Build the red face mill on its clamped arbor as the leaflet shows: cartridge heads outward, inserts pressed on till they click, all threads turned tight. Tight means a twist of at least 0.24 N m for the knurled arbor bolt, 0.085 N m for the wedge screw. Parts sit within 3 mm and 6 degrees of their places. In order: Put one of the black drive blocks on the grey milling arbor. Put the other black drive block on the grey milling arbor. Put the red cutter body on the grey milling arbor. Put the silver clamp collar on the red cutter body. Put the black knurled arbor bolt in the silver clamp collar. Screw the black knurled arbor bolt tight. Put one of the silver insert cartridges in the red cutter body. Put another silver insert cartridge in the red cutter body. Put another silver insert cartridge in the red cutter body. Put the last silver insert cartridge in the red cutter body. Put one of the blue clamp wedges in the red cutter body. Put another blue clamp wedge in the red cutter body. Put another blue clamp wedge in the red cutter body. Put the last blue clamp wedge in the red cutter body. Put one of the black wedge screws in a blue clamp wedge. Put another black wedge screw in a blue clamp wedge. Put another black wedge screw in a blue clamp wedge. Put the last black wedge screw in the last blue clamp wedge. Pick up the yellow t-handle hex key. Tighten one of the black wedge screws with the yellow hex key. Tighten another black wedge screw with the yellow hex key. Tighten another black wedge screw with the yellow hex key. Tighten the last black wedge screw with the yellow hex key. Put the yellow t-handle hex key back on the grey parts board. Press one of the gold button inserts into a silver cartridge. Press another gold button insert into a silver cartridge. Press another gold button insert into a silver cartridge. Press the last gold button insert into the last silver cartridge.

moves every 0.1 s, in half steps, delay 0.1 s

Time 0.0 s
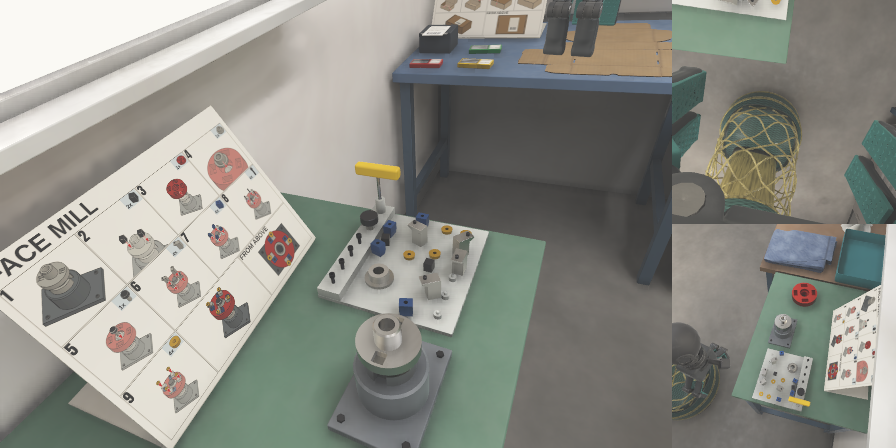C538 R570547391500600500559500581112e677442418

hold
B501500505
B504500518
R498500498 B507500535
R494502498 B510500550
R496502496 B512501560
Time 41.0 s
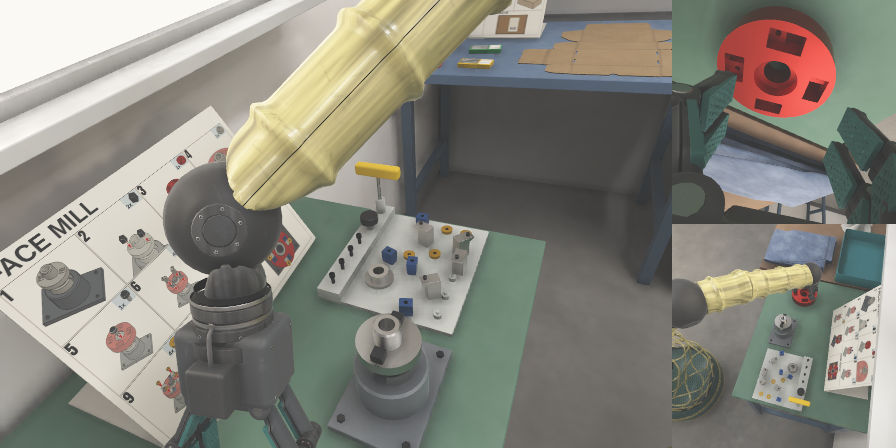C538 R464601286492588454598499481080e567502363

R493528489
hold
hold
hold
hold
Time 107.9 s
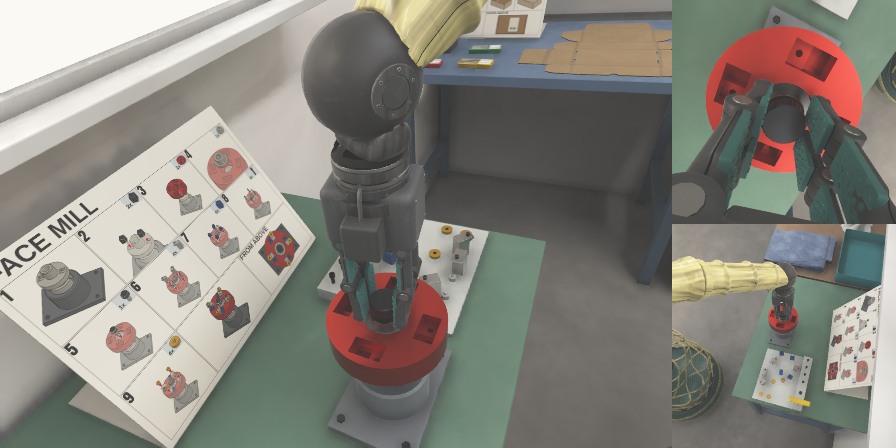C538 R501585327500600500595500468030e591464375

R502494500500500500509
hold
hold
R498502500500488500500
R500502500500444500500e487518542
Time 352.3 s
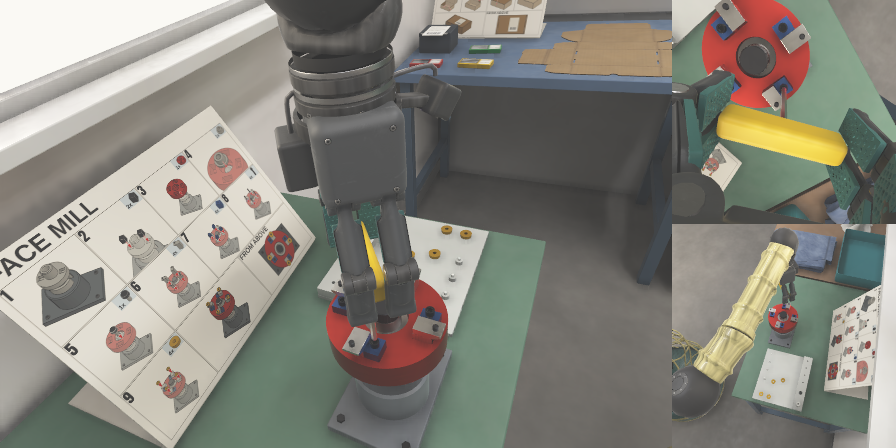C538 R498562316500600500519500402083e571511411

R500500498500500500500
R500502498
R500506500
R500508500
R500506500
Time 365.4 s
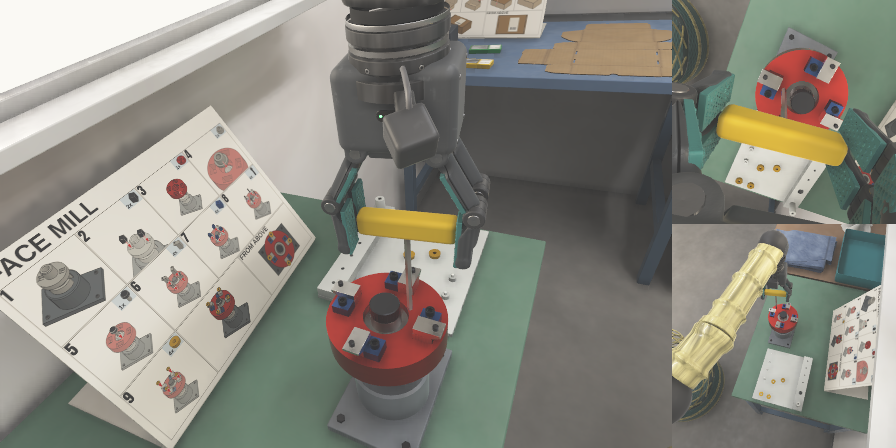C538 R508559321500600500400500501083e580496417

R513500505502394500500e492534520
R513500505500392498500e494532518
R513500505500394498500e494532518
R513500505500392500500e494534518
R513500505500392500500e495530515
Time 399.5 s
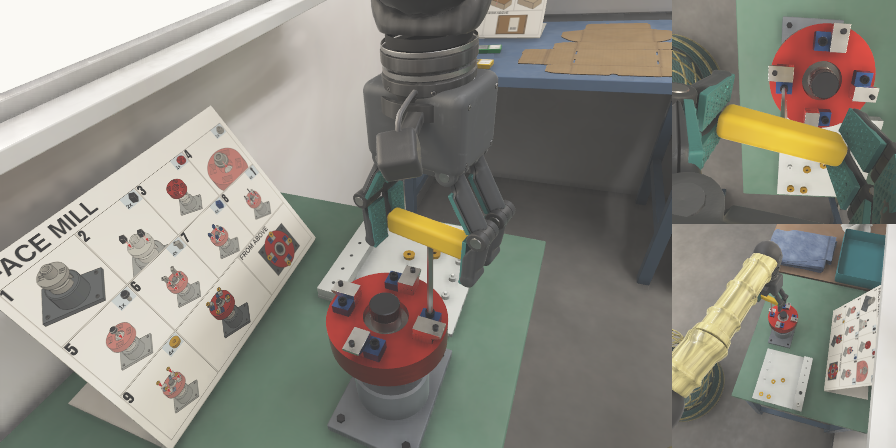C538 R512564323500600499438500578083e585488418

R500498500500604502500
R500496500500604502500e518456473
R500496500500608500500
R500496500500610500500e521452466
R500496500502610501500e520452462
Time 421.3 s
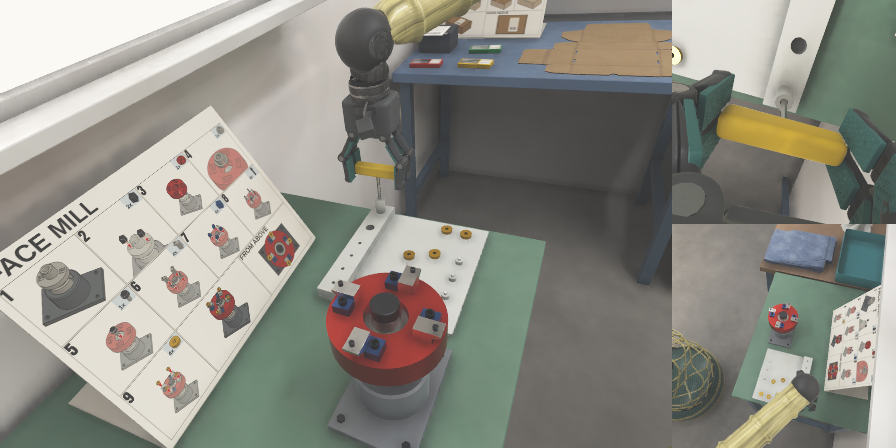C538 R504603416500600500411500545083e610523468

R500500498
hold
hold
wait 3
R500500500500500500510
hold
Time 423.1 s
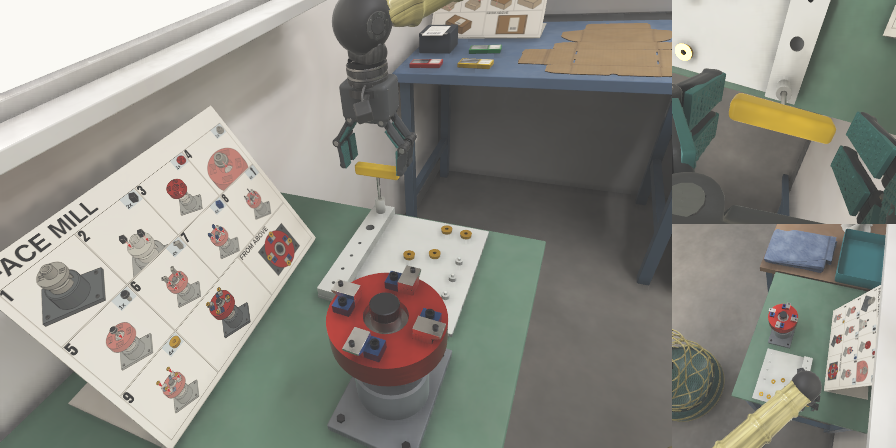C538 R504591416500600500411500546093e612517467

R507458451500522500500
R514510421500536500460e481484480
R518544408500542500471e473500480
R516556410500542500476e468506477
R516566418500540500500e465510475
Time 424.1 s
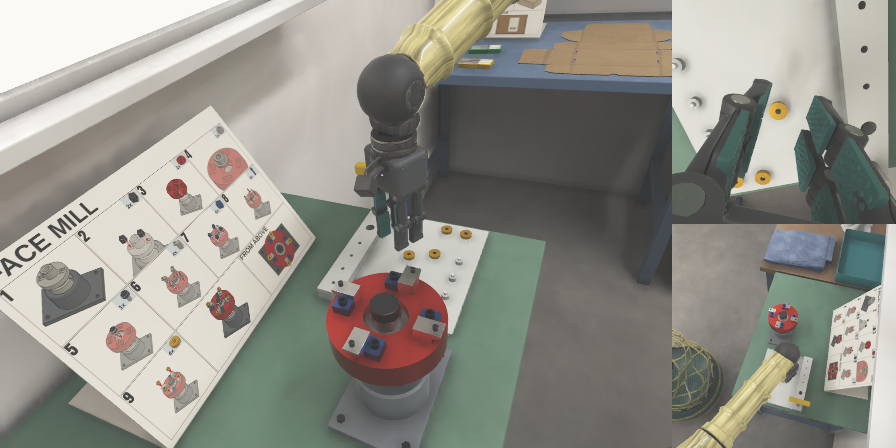C538 R510614385500600500445500584032e599520457

R500528500
R500508500
hold
hold
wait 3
R500514500
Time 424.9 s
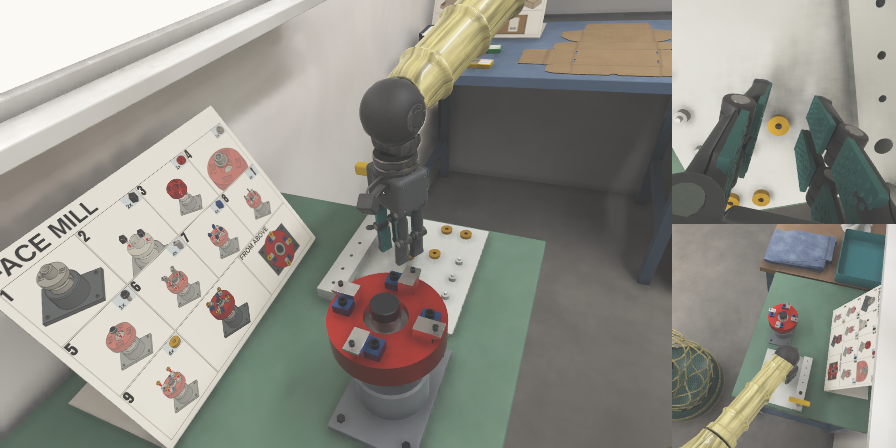C538 R510618385500600500445500584032e599522458

R500526500
R500528500
R502520500
R502510500
hold
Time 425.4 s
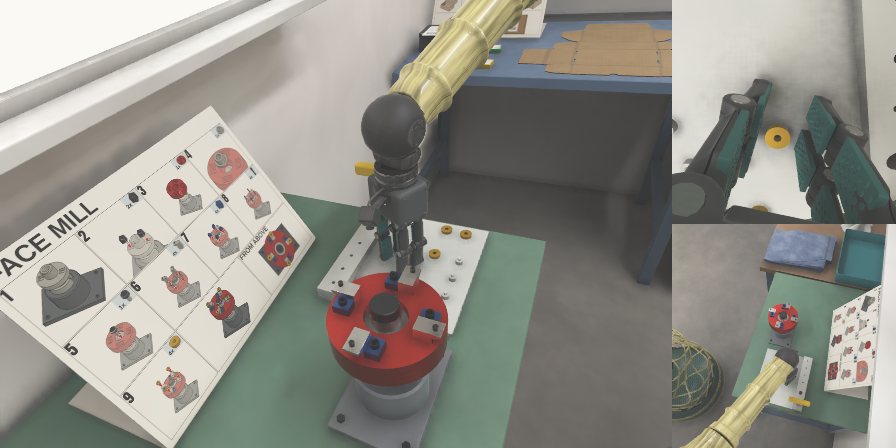C538 R510624385500600500445500584032e597524457

hold
R500500498500500500468
hold
hold
hold
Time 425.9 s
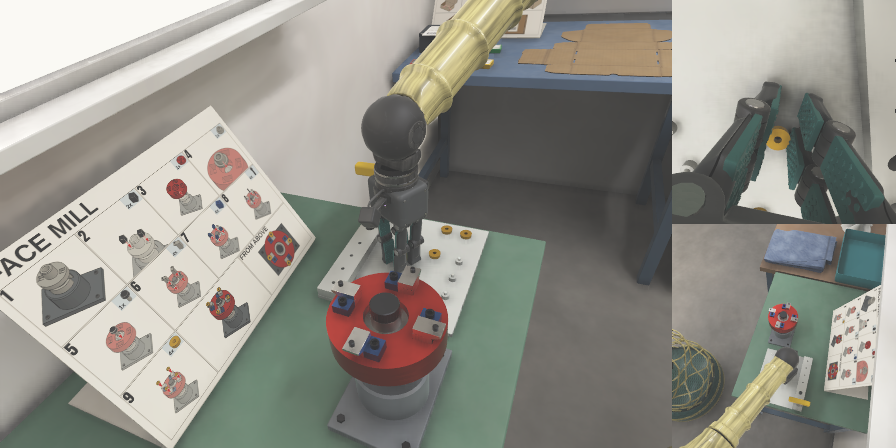C538 R510624385500600500445500584017e597524457

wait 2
R500470500e507492504
R500438498e513476505
R498410492e512462499
R494398481500498500500e506456490
R480402457500494500500e487454470
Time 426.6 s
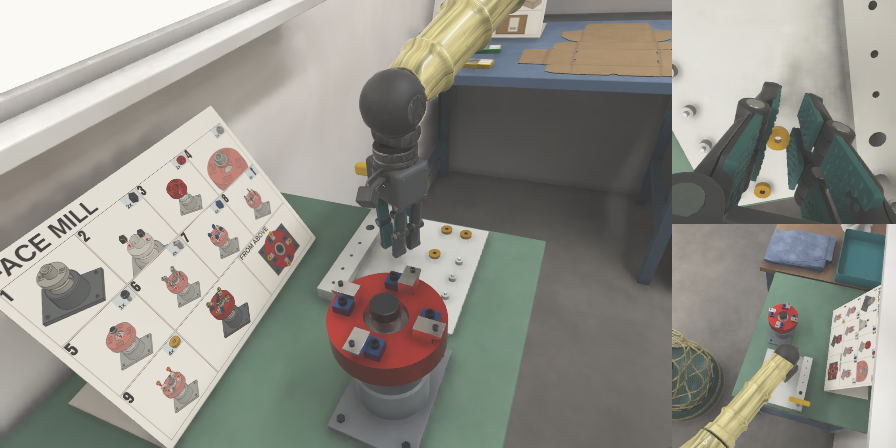C538 R509606383499600500444500583017e600517457

R469416435502490500500e468460450
R460434415502488500500e452470435
R456444406500488500500e447480430
R458450405500488500500e448480426
R456450406500486500500e451482423
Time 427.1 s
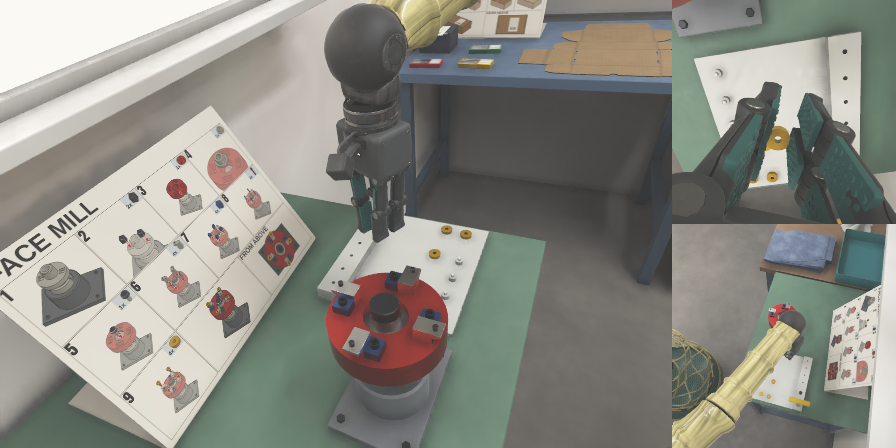C538 R500589364500600500437500577017e588509440

R456448406500486500500e453486421
R455450404500486502500e454488418
R457460405500488502500e459490419
R461472413499488502500e462496423
R475508444e475510454
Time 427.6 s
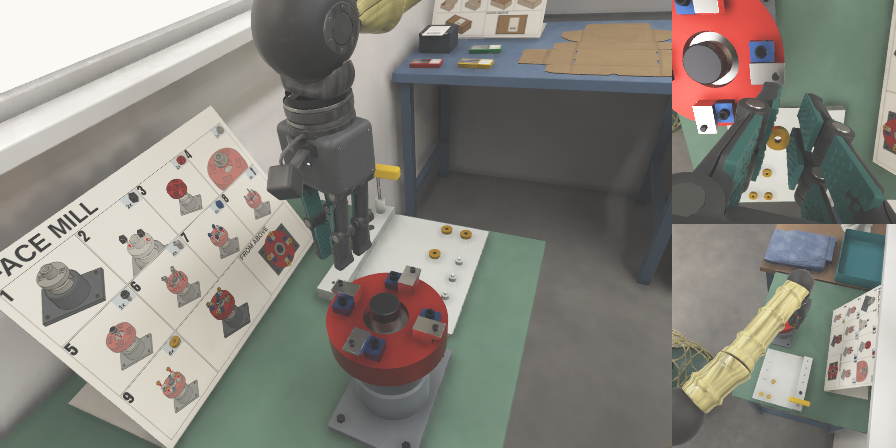C538 R489577338500600500427500569017e576506417

R491536479e487520487
R498532500500500500500
R500510502
hold
hold
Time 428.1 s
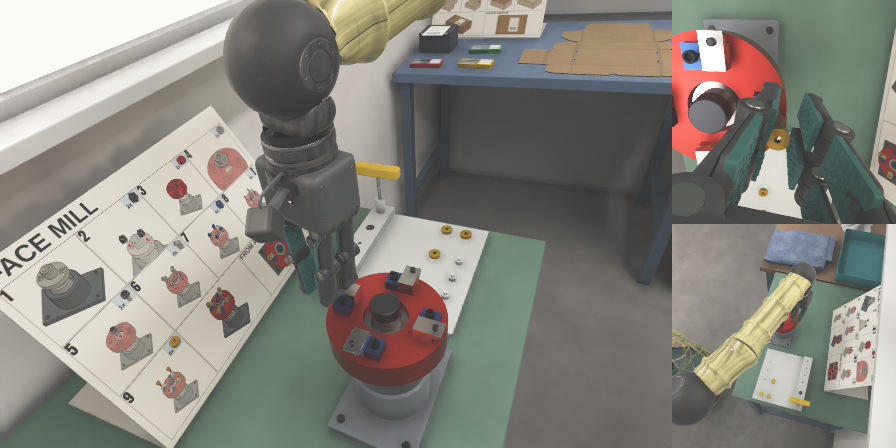C538 R486582333500600500426500567017e574509415

hold
hold
hold
hold
hold
hold
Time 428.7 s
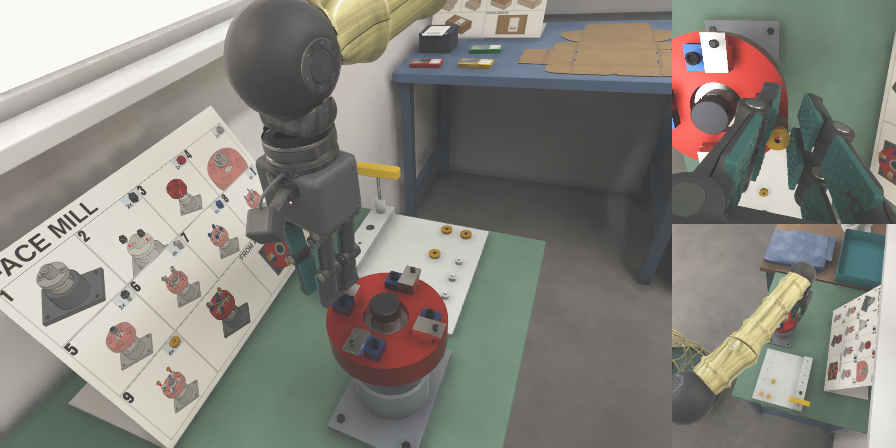C538 R486582333500600500426500567017e574509415

R500502500
R498504499
R498506499
R500508500
R502508500
R500508500
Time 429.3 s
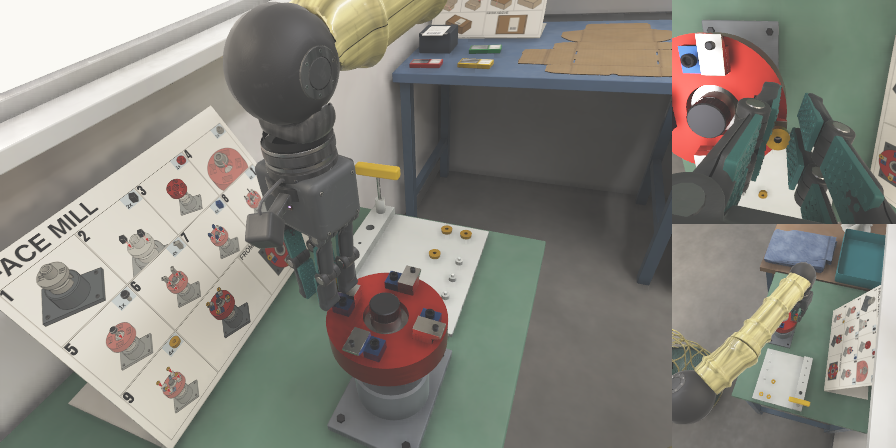C538 R486583333500600500426500567017e573510414

R500508500
R500510500
R500510500
R500512500
R500512500
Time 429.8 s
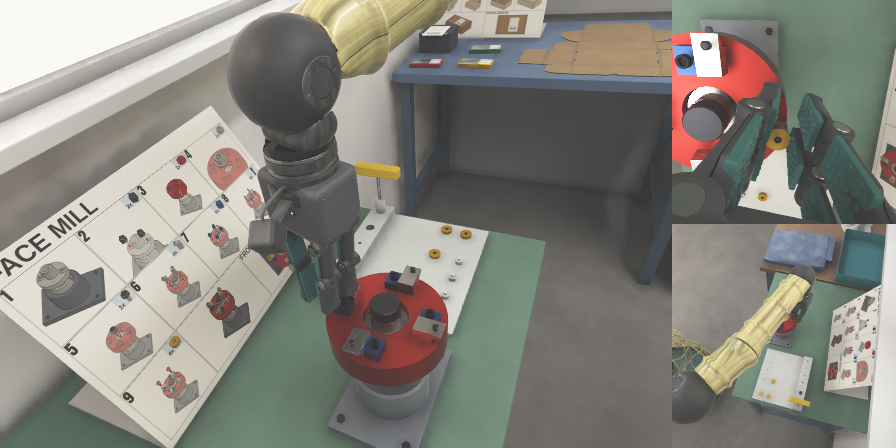C538 R486584333500600501426500567017e573510414

hold
R500500500
hold
hold
hold
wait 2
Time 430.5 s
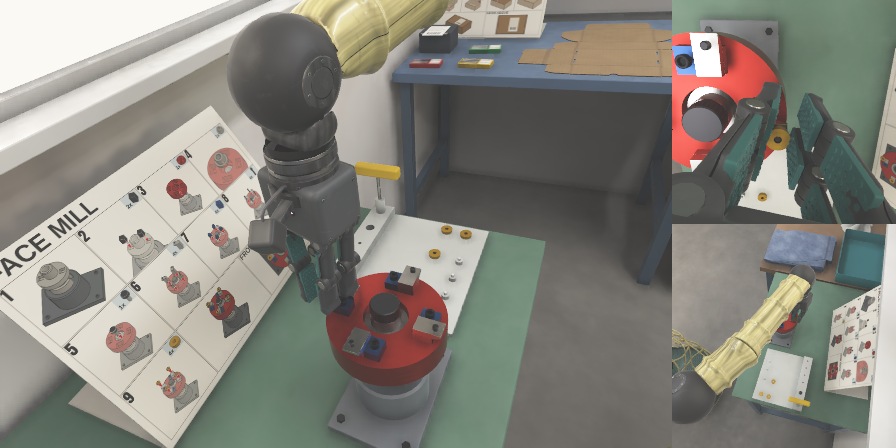C538 R486584333500600500426500567017e573510414

R500500500500500500510
hold
hold
R501502498
hold
hold
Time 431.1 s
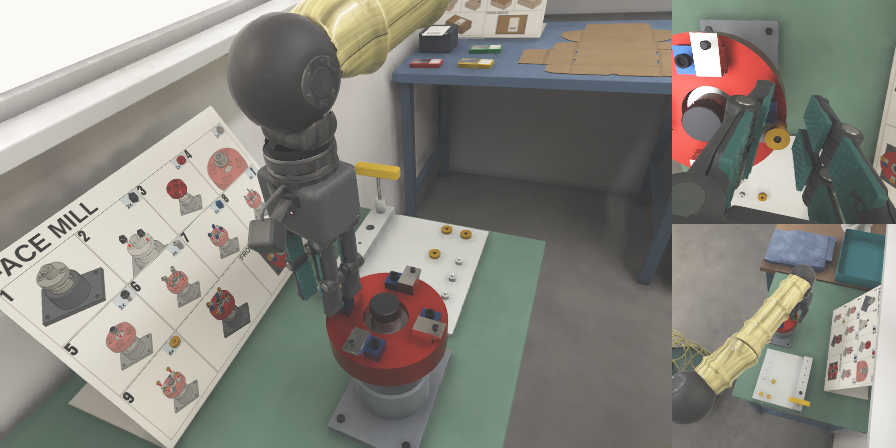C538 R486584333500600500426500567027e573510414

hold
R503466503
R509440512500504500500
R530462542499514502500e532476548
R550512575498524500500e541496581
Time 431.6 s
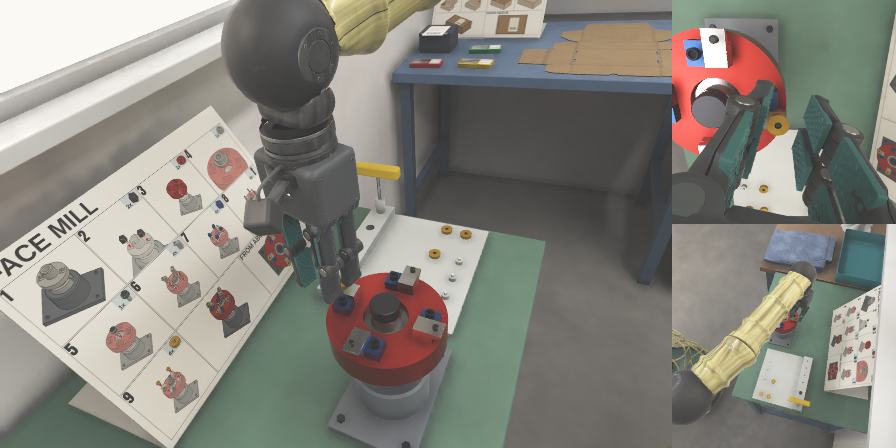C538 R488577335500600500428499569027e577505419

R557542594500530498500e550502591
R559548593500530498500e550502585
R561546586500530500500e554504582
R561544586500530500500e555506580
R560546591500528498500e556510575
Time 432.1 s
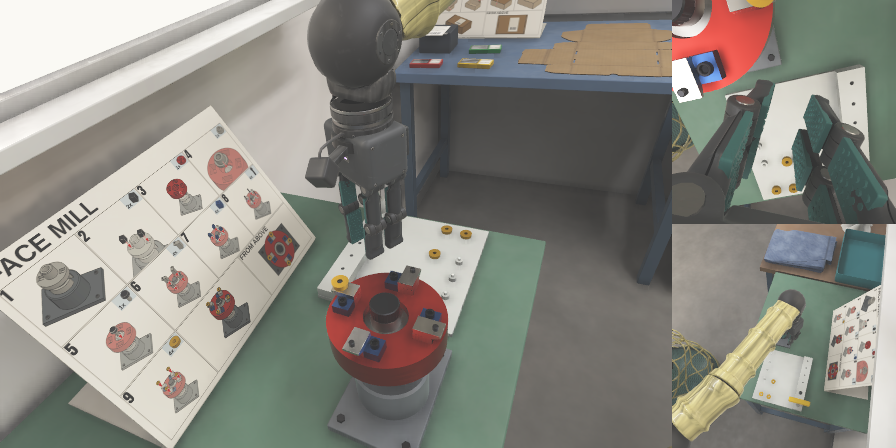C538 R505589361499600500452499588027e591506442

R558548589500528498505e558512573
R557550585501528498500e557516567
R553556578502526500500e553520560
R540576558500520500500e533532544
R523590538500512498500e510536524
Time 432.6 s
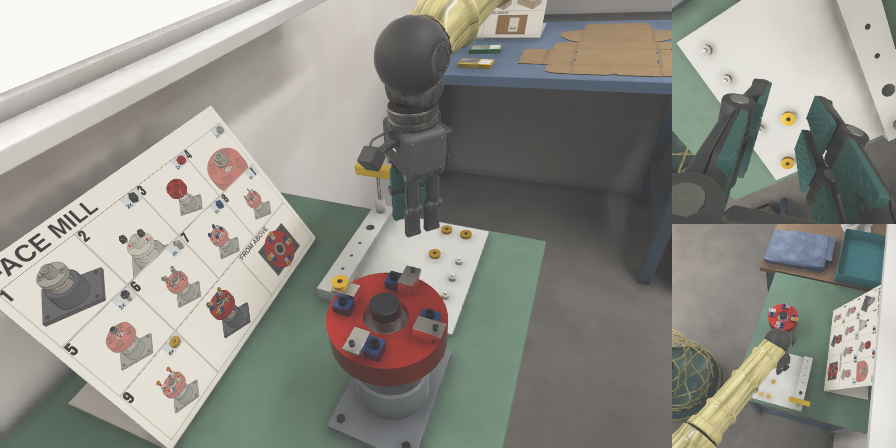C538 R518602382499600500473499596032e605511460

R510582516501506498500e491534506
R502560501e488530501
R502532500e494516501
Re498502499
hold
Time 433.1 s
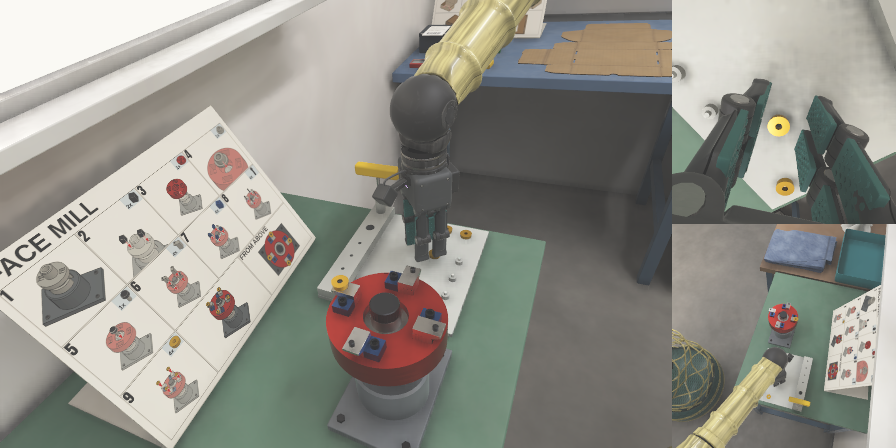C538 R520619386500600500477500597032e604517461

hold
hold
hold
hold
R500512498
R500524498
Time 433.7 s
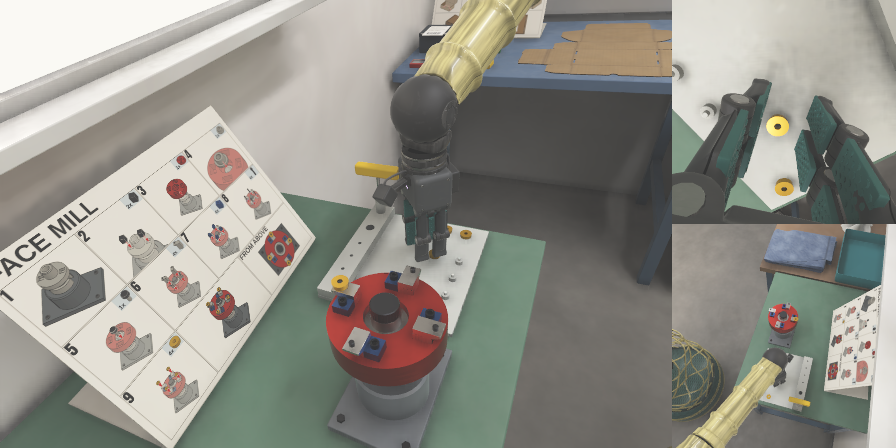C538 R520619386500600501477499597032e603517460

R500526500
R500518500
R502508500
hold
R500500498
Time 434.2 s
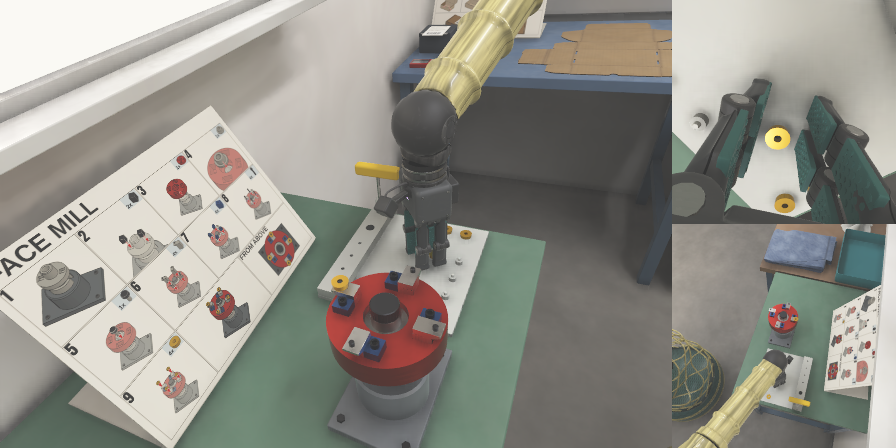C538 R520624386500600501477499597032e602519460

R500500498500500500468
hold
R500500500
hold
hold
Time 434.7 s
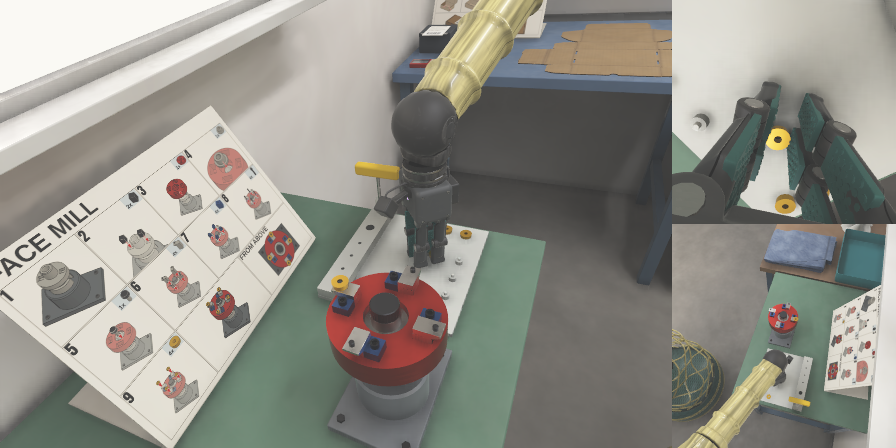C538 R520624385500600501477500597018e602519460

hold
R500474500e510492506
R500444500e516478507
R500414498e519464504
R499398494500500500500e523454501
R498396482e515452492
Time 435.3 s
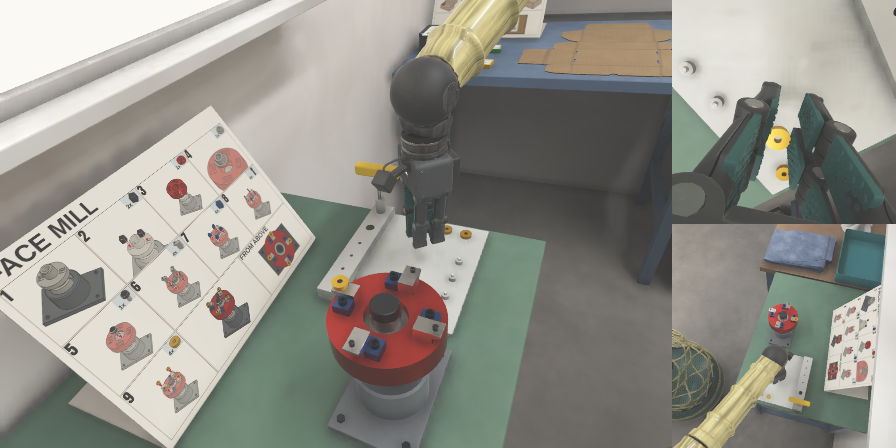C538 R520607385499600500477499597018e607512461

R494400464e502454481
R488418437500498498500e479458462
R484440411500496498500e461466445
R481454400e453470437
R482460395500498500500e450476434
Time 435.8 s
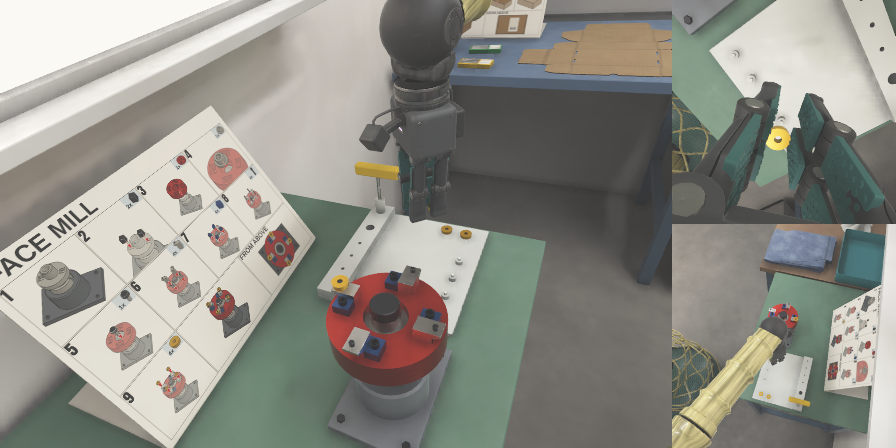C538 R516586364500600500475500597018e600501449

R482464395500496502500e451478431
R482466395e455480430
R482464395500496500500e456480426
R482462395498496500500e458480424
R482464397e460482423
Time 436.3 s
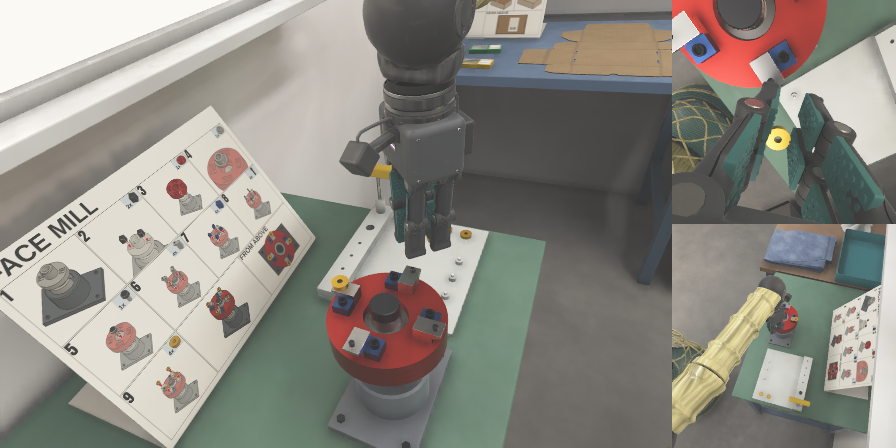C538 R512577338500600501472499596018e588495429

R482468397500496500500e462488423
R483492408e463500429
R486520423e466512440
R492540457499498502500
R499546488
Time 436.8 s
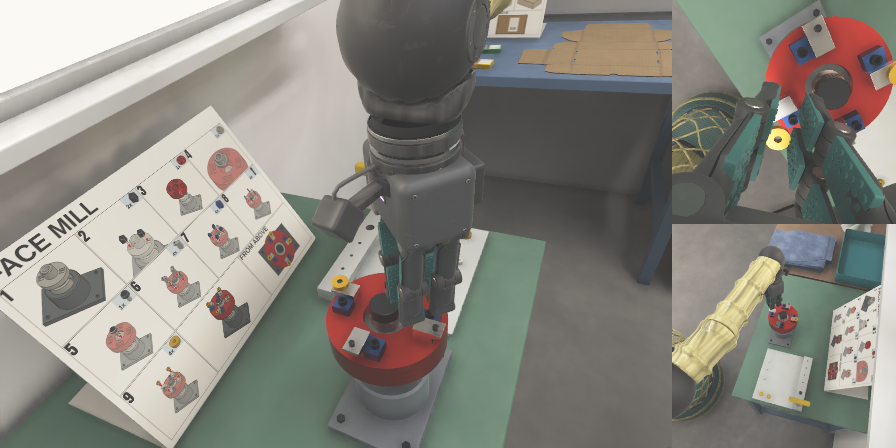C538 R509579316500600501469499595018e578496411

R500530502498500500500
hold
hold
R502500500
hold
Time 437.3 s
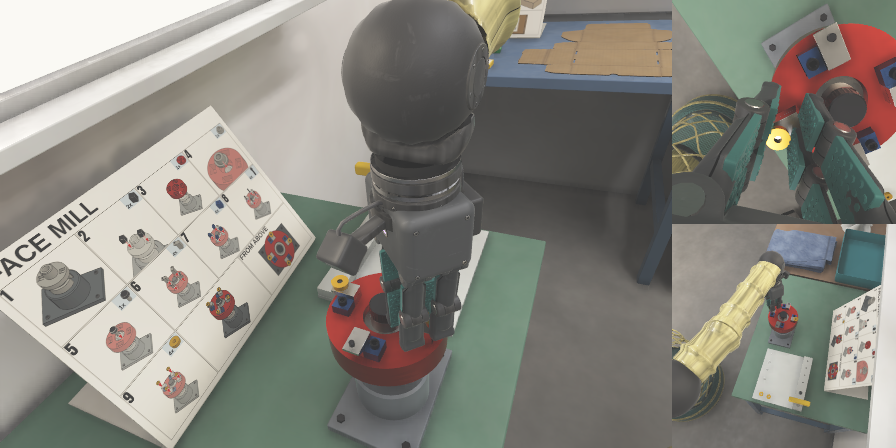C538 R509582316500600500470500595018e577497412

hold
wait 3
R500500500
R500502500
R500506500
R500508500
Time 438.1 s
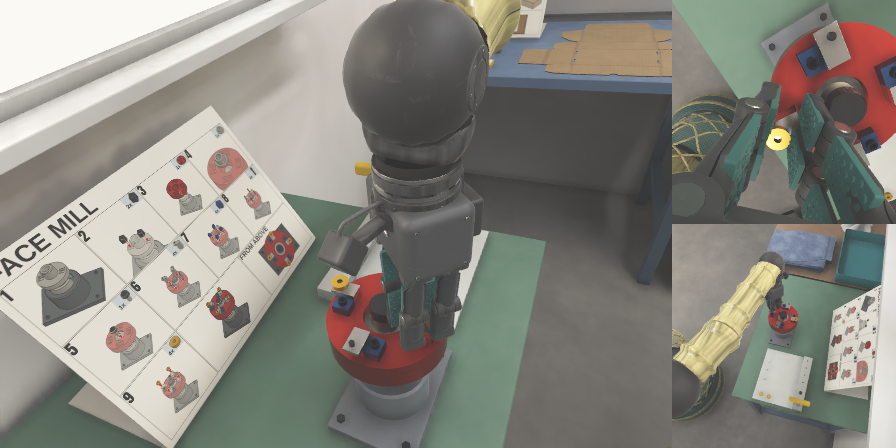C538 R509583316500600500470500595018e577497412

R500508500
R500508498
R501508498
R500508500
R500508500
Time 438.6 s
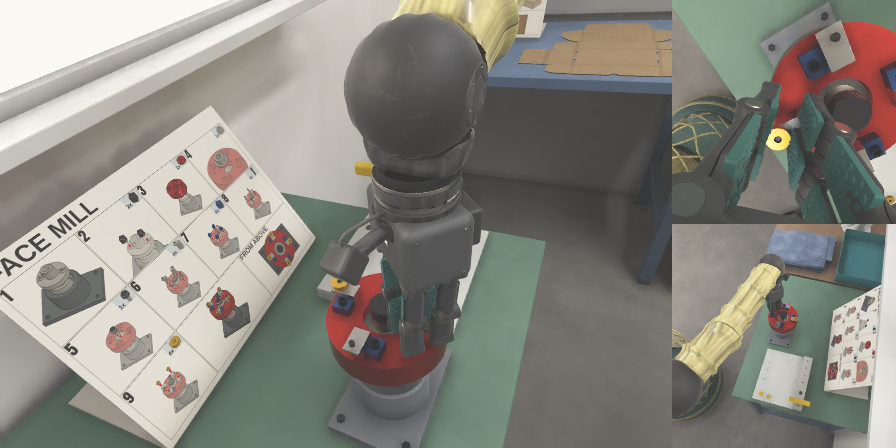C538 R509584316500600500470500595018e577498411

R500512500e497510503
R500512500e497510503
R500512500e497508503
R500500500e502496500
hold
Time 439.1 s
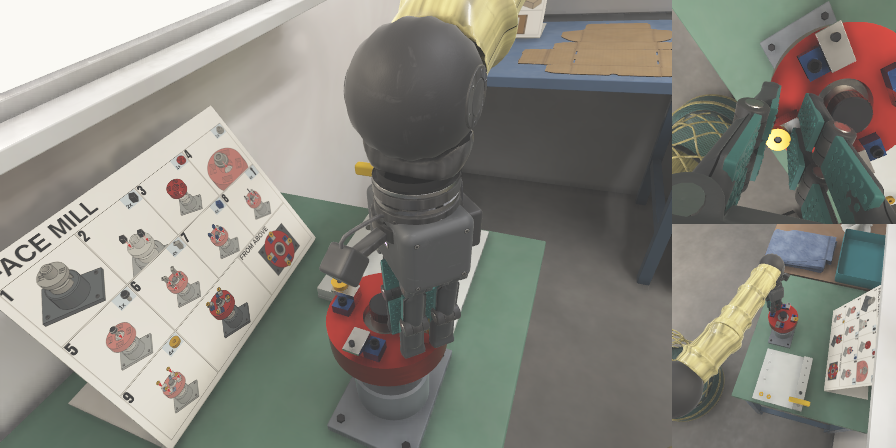C538 R509584316500600500470500595018e577498412

hold
hold
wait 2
R500500500500500500510
R500500500500500500509
hold
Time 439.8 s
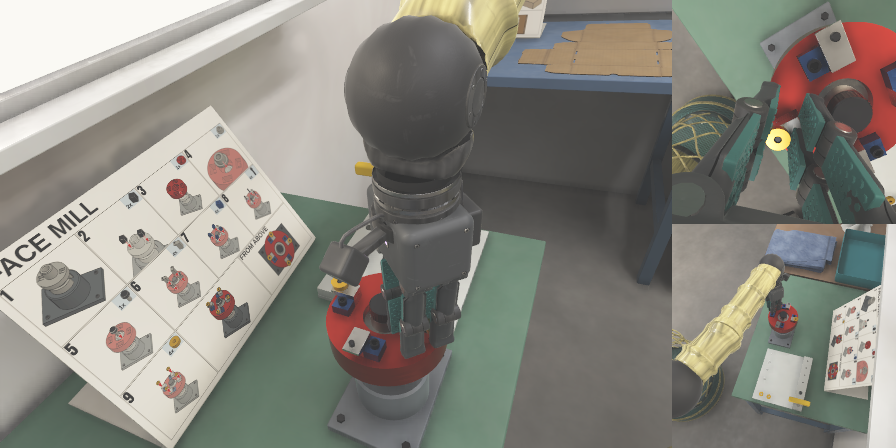C538 R509584316500600500470500595027e577498412

hold
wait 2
R500468500
R501438506e515472505
R510438535500506500500e528474531
R518466568500510500500e535482555
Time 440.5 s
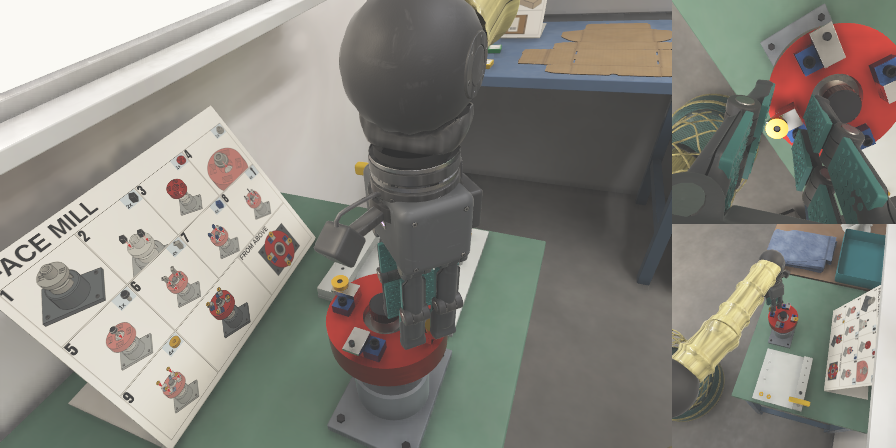C538 R509575319500600500471500596027e580494414

R521498592500512500500e541492572
R523520599500514500500e543502578
R525530599500514500500e542510576
R523530599500514500500e544512576
R524532603500516498500e546514574
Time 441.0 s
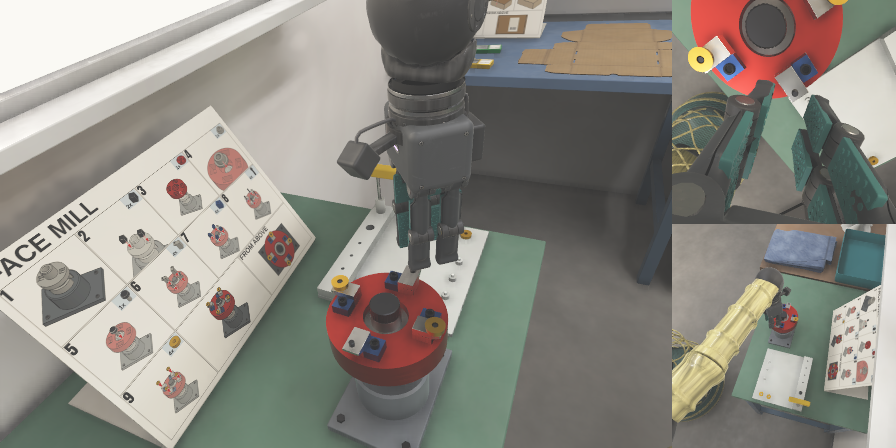C538 R515578343499600500482500598027e592494435

R526532603500516498500e549514569
R525530599502514500500e550514566
R523528599502514500500e552516564
R523530599500514500500e554518564
R525532601500514500500e555520561
